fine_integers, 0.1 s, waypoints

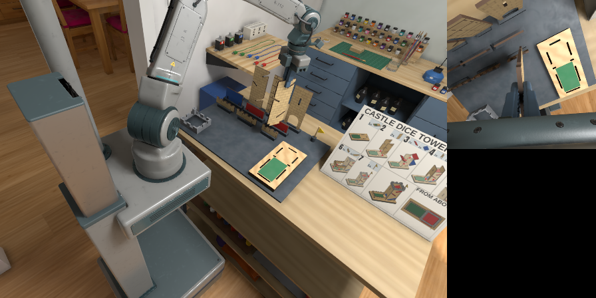R 583 -63 289, 0 1 -100, -29 -96 0, 5. Base. Camera -187 -489 754, 52 48 -71, 73 -67 9
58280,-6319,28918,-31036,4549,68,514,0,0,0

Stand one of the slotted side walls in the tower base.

57076,-11832,27609,-31413,1008,-28,31,50,0,8
